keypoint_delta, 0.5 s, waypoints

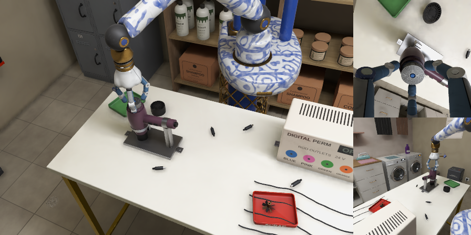R -210 741 816, 0 100 0, 92 0 -40, 56, tips 0 -36 146, 31 18 146, -32 18 147. Base. Camera 935, -6 71 70, 100 9 0

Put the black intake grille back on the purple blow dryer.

R500486500489500504510500495t500493500i506505500m494503500 B500500500
